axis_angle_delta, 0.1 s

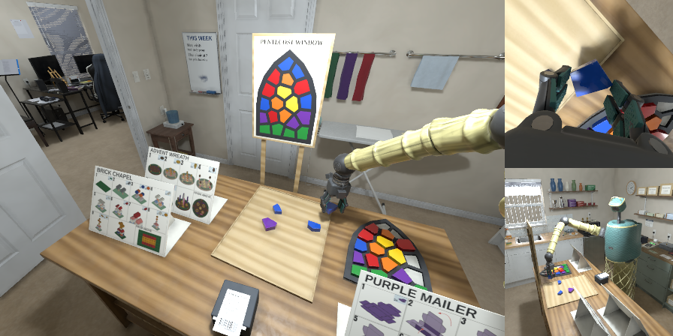R 824 -365 960, 1 1 -100, -3 -100 -1, 69. Base. Head 0 33. Camera 140 -1 1627, 83 0 -55, 0 -100 0

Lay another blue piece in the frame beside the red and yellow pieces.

position: -3.8 -4.7 -0.1; rotation: -0.07 0.07 1.00 7.0; gripper: 5.7
base: 0.0 0.0 0.0
head: 0.1 0.0
